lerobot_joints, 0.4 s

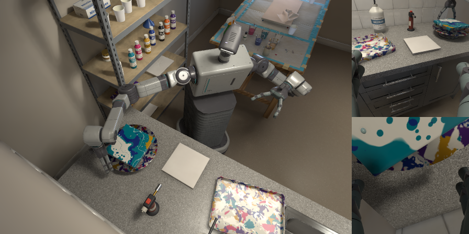R joints 65 84 -30 76 77 -108 -32, 470 -777 1011, 2 -7 -100, 95 32 0, 126, tips 0 -75 146, 12 74 147, -12 74 147. L joints 35 51 3 135 -80 61 -106, 439 109 1154, 40 -88 -26, -91 -41 -3, 126, tips 0 75 145, 12 -74 147, -12 -74 147. Torso joints 173. Camera 1010 -521 2035, -57 14 -81, 23 97 0
{"right_j1.pos": 64.8, "right_j2.pos": 84.2, "right_j3.pos": -30.1, "right_j4.pos": 76.1, "right_j5.pos": 76.9, "right_j6.pos": -108.5, "right_j7.pos": -31.6, "right_grip.pos": 100, "right_thumb_x.pos": 0.0, "right_thumb_y.pos": -74.9, "right_thumb_z.pos": 145.6, "right_index_x.pos": 11.5, "right_index_y.pos": 73.7, "right_index_z.pos": 146.7, "right_middle_x.pos": -11.5, "right_middle_y.pos": 73.7, "right_middle_z.pos": 146.7, "left_j1.pos": 34.6, "left_j2.pos": 51.5, "left_j3.pos": 2.9, "left_j4.pos": 134.9, "left_j5.pos": -80.2, "left_j6.pos": 61.1, "left_j7.pos": -106.0, "left_grip.pos": 100, "left_thumb_x.pos": 0.0, "left_thumb_y.pos": 75.2, "left_thumb_z.pos": 145.4, "left_index_x.pos": 11.5, "left_index_y.pos": -74.1, "left_index_z.pos": 146.5, "left_middle_x.pos": -11.5, "left_middle_y.pos": -74.1, "left_middle_z.pos": 146.5, "t1.pos": 173.1}

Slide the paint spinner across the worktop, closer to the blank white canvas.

{"right_j1.pos": 56.1, "right_j2.pos": 98.7, "right_j3.pos": -37.1, "right_j4.pos": 86.6, "right_j5.pos": 87.1, "right_j6.pos": -93.9, "right_j7.pos": -15.4, "right_grip.pos": 100, "right_thumb_x.pos": 0.0, "right_thumb_y.pos": -74.9, "right_thumb_z.pos": 145.6, "right_index_x.pos": 11.5, "right_index_y.pos": 73.6, "right_index_z.pos": 146.8, "right_middle_x.pos": -11.5, "right_middle_y.pos": 73.6, "right_middle_z.pos": 146.8, "left_j1.pos": 34.6, "left_j2.pos": 51.4, "left_j3.pos": 2.8, "left_j4.pos": 134.7, "left_j5.pos": -80.2, "left_j6.pos": 61.1, "left_j7.pos": -106.1, "left_grip.pos": 100, "left_thumb_x.pos": 0.0, "left_thumb_y.pos": 75.2, "left_thumb_z.pos": 145.4, "left_index_x.pos": 11.5, "left_index_y.pos": -74.1, "left_index_z.pos": 146.5, "left_middle_x.pos": -11.5, "left_middle_y.pos": -74.1, "left_middle_z.pos": 146.5, "t1.pos": 173.1}
